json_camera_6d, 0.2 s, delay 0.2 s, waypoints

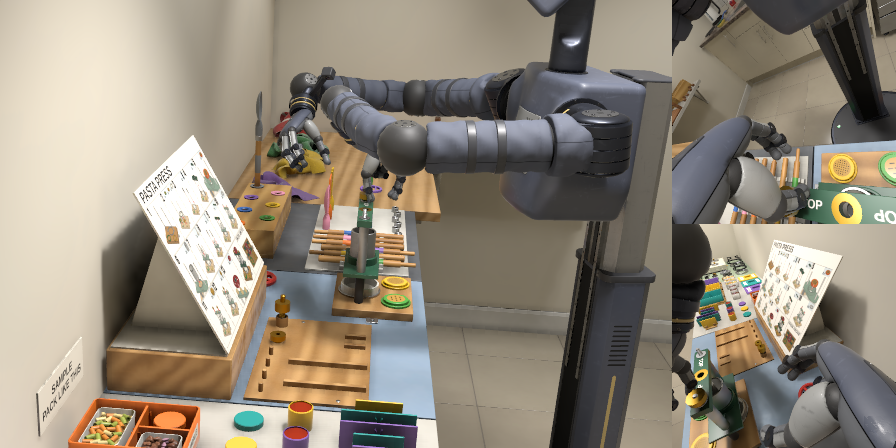R -50 -138 1903, 44 87 -21, -69 18 -70, 62, tips 14 8 124, 24 85 125, 6 85 125, -10 40 66, -22 39 60. L 94 -63 1831, -6 95 31, -89 9 -45, 43, tips 24 -21 124, 24 -79 125, 6 -79 125, -10 -40 66, -21 -39 60. Base. Camera 1521, 6 -95 -31
{"right": {"position": [-0.050, -0.138, 1.903], "rotation": [0.568, -0.457, -0.685, -0.693, 0.182, -0.697], "gripper": 0.062, "thumb": [0.014, 0.008, 0.124], "index": [0.024, 0.085, 0.125], "middle": [0.006, 0.085, 0.125], "ring": [-0.010, 0.040, 0.066], "little": [-0.022, 0.039, 0.060]}, "left": {"position": [0.094, -0.063, 1.831], "rotation": [0.453, 0.302, -0.839, -0.890, 0.092, -0.448], "gripper": 0.043, "thumb": [0.024, -0.021, 0.124], "index": [0.024, -0.079, 0.125], "middle": [0.006, -0.079, 0.125], "ring": [-0.010, -0.040, 0.066], "little": [-0.021, -0.039, 0.060]}, "base": [0.000, 0.000, 0.000]}

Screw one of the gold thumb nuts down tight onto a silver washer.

{"right": {"position": [-0.051, -0.138, 1.903], "rotation": [0.570, -0.451, -0.687, -0.694, 0.183, -0.696], "gripper": 0.062, "thumb": [0.015, 0.007, 0.124], "index": [0.024, 0.085, 0.125], "middle": [0.006, 0.085, 0.125], "ring": [-0.010, 0.040, 0.066], "little": [-0.021, 0.040, 0.059]}, "left": {"position": [0.071, -0.065, 1.833], "rotation": [0.451, 0.300, -0.841, -0.891, 0.097, -0.444], "gripper": 0.053, "thumb": [0.013, -0.010, 0.125], "index": [0.024, -0.079, 0.125], "middle": [0.006, -0.079, 0.125], "ring": [-0.010, -0.040, 0.066], "little": [-0.021, -0.039, 0.059]}, "base": [0.000, 0.000, 0.000]}
